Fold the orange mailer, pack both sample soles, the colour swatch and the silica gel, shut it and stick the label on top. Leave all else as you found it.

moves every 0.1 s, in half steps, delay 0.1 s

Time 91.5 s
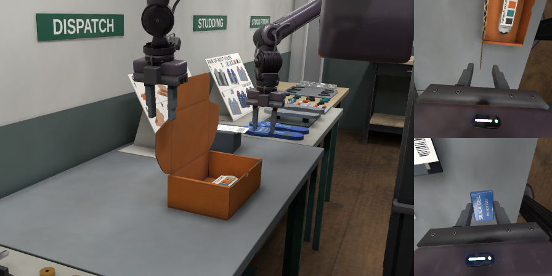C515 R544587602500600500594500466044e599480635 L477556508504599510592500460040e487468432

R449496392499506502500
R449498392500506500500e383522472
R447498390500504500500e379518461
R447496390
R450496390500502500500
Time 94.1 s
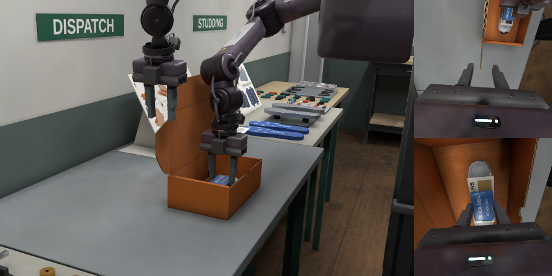C515 R514604537500600500592500460044e543500596 L477556508505599510592500460040e487468431

R502500501
R502500501
hold
hold
R503496500
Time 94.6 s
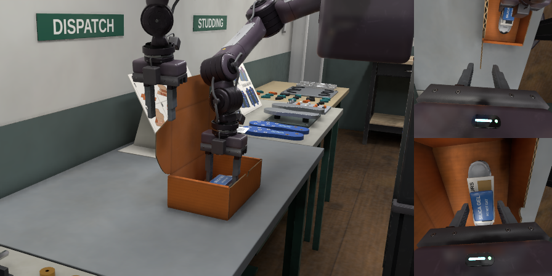C515 R514604537500600500592500460061e543500596 L477556508505599510592500460040e487468431

R502462501
R503420503
R507402513
R514404530499500502500e506430541
R524412553497500500500e523420560
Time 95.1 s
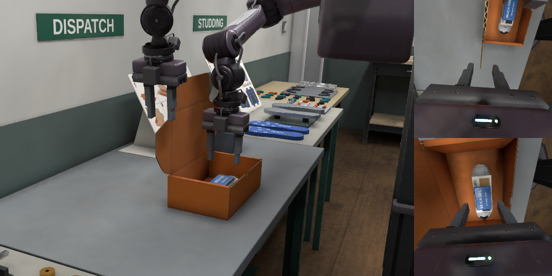C515 R515585540499600499592501460061e543489603 L477556508505599510592500460040e487468431

R533424571497500500500e549440573
R537430579494500501500e571452581
R537432581493500502500e579436574
R534432582496500502500
R531432579496500502479e589450552
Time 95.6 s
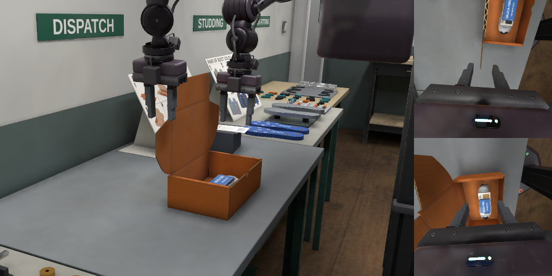C515 R523565562497600495592501460061e562472624 L477556508504599510592500460040e487467431

R505444579494500501500
R472458583494500501500
R440476577
R421492565499500502500
R440500539
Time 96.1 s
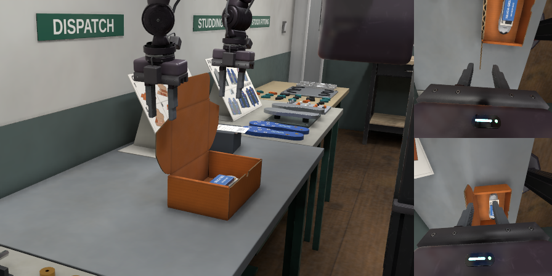C515 R513555583496599491592500460040e574467629 L477556508504599510592500460040e487468431

R479500514
L505498497
hold
hold
R501500498
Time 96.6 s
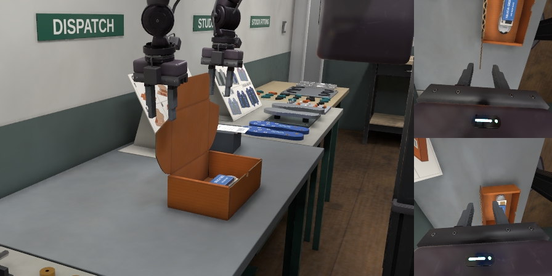C515 R510555584496599491592500460040e573467629 L477556508504599510592500460040e487468431

hold
R498502496
hold
hold
R503498497
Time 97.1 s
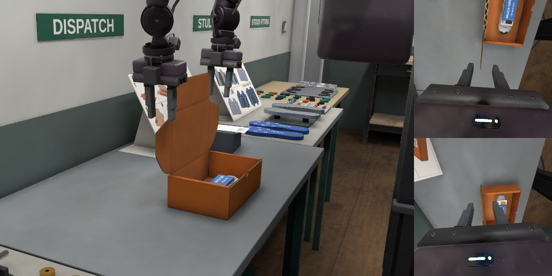C515 R510556584496599491592500460040e573467629 L477556508505599510592500460040e487468431

hold
hold
R499500502 L497500500 B499500500
R495500503 L495498503 B496500500
R492498504 L491498505 B493500500
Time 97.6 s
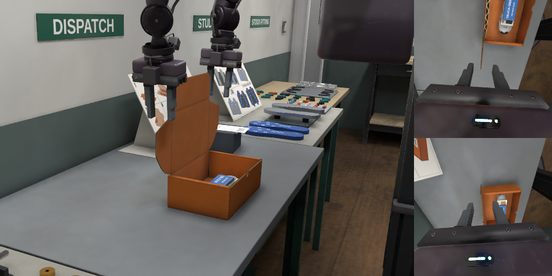C515 R509556584496599491592500460040e573467628 L476556508505599510592500460040e488468432

R489496504e484492492 L488498506 B491500500
R485496506 L485498506 B489500500
R480498509 L481498508 B487500500
R477500510 L477500510 B486500500
R476498511 L476498511 B486500500
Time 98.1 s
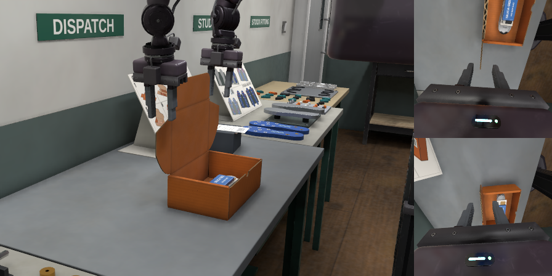C515 R510556584496599491592500460040e575466624 L477556508505599510592500460040e492468432

R474498513 L476498511 B486500500
R476500511 L476498511 B486500500
R480500509 L477500510 B487500500
R481498508 L481500508e495494525 B488500500
R484498507 L485498506 B490500500
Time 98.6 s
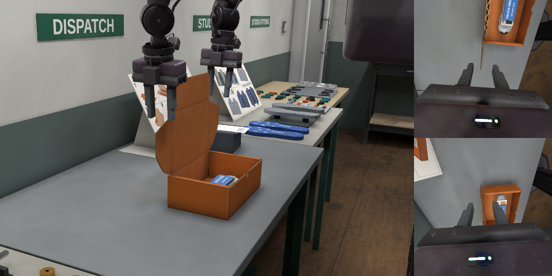C515 R510556584496599491592500460040e578466619 L477556508505599510592500460040e498467434

R488500506 L488498506 B492500500
R493500502 L492500504 B495500500
B497500500
R500498500 L500498500
hold
